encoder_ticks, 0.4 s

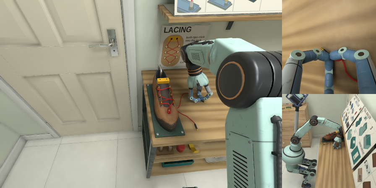R joints 5 27 75 -20 85 -44, 489 -136 826, -35 -33 -87, 63 61 -48, 2, tips 0 -7 132, 9 5 133, -9 5 134. Torso joints 60. Base. Head -5 46. Camera 92 203 1305, 70 -6 -72, -8 -100 0
2110,2357,2898,1817,3013,1544,2,0,-7,132,9,5,133,-9,5,134,60,0,0,2048,1994,2569

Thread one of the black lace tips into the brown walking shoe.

2121,2271,2991,1855,2899,1518,0,0,-5,131,4,3,130,-4,2,130,60,0,0,2048,1993,2569
